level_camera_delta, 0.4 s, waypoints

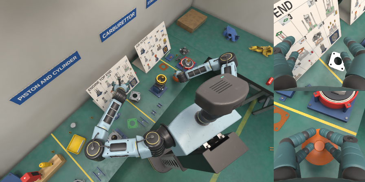R 391 1069 702, 20 75 63, 95 0 -30, 4, tips 19 -13 129, 19 7 127, -19 19 131, -19 -19 131. L -113 891 492, -5 67 74, 100 -1 8, 96, tips 18 56 131, 19 -56 131, -19 -55 132, -19 56 131. Base. Camera 1144, 0 90 44, 100 0 0

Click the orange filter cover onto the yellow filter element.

R488406489500500500496t500510496i500487493m500475489r500525489 L500500500500500500501t500500500i500500500m500500500r500500500 B500500500
